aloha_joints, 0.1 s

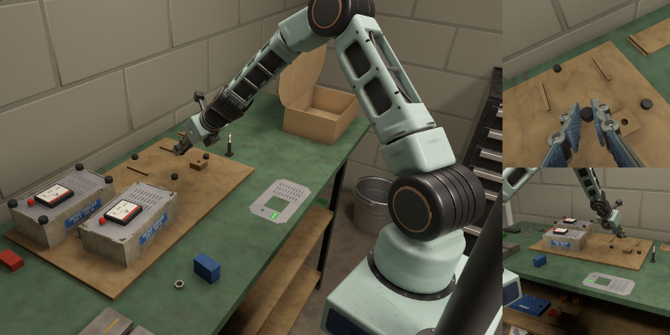R joints 19 46 17 97 46 -6 121, 738 -60 96, 68 0 -73, -1 -100 0, 18. Torso joints 398. Base. Camera -85 584 691, 55 -64 -53, -74 -67 5
[0.338, 0.803, 0.305, 1.695, 0.806, -0.111, 2.112, 0.13, 0.398, 0.000, 0.000, 0.000]

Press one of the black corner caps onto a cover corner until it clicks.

[0.316, 0.882, 0.204, 1.547, 0.825, 0.003, 2.082, 0.00, 0.398, 0.000, 0.000, 0.000]
